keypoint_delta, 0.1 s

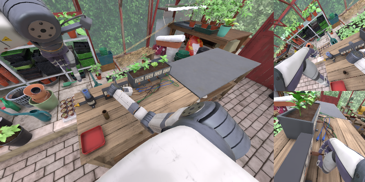R -87 619 556, -12 89 43, 96 -1 28, 0, tips 14 39 106, 19 55 108, 6 45 62, -10 43 56, -22 42 51. L -258 223 316, 0 100 0, 63 0 -77, 96, tips 15 12 123, 21 -106 124, 4 -106 125, -13 -107 122, -28 -104 102. Base. Camera 1453, 0 73 68, 100 0 0

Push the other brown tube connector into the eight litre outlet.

R492498511498500500498500500t505510494i502488493r500500501l501500500 L499501502500500499500500499 B500500500
